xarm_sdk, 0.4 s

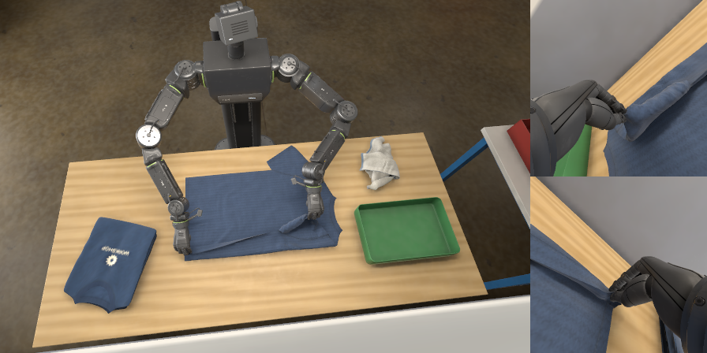R 727 -270 42, 33 0 -95, 95 0 33, 0, tips 11 33 105, 19 42 105, 5 43 106, -11 38 102, -23 40 92. L 650 246 105, 25 0 -97, -97 2 -25, 0, tips 11 -36 104, 19 -44 106, 3 -37 104, -11 -38 102, -24 -40 92. Base. Camera 1037 3 1320, -44 6 -90, 11 99 1
right.set_servo_cartesian([727.0, -270.0, 41.7, 161.0, 0.1, 89.9])
right.set_gripper_position(0)
right.move_thumb(10.6, 32.6, 104.8)
right.move_index(18.8, 41.8, 105.5)
right.move_middle(4.7, 43.3, 106.2)
right.move_ring(-10.6, 38.3, 102.0)
right.move_little(-22.8, 40.1, 91.6)
left.set_servo_cartesian([649.9, 246.1, 105.0, -165.3, 0.1, -91.3])
left.set_gripper_position(0)
left.move_thumb(11.1, -36.3, 103.7)
left.move_index(18.7, -43.8, 106.1)
left.move_middle(3.4, -36.9, 103.5)
left.move_ring(-10.6, -38.2, 102.2)
left.move_little(-23.5, -39.8, 91.7)
base.move(0.0, 0.0, 0.0)

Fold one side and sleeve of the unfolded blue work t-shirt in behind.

right.set_servo_cartesian([723.4, -270.7, 39.2, 159.9, 0.0, 89.8])
right.move_thumb(18.3, 72.4, 79.6)
right.move_index(14.4, 19.3, 93.0)
right.move_middle(4.0, 30.2, 99.1)
right.move_ring(-10.6, 38.3, 101.8)
right.move_little(-23.1, 40.3, 91.6)
left.set_servo_cartesian([631.0, 245.9, 88.0, -164.9, 0.2, -90.2])
left.move_thumb(18.8, -71.1, 80.3)
left.move_index(14.9, -18.7, 92.7)
left.move_middle(4.5, -30.1, 99.2)
left.move_ring(-10.6, -38.4, 102.3)
left.move_little(-23.4, -39.7, 91.7)
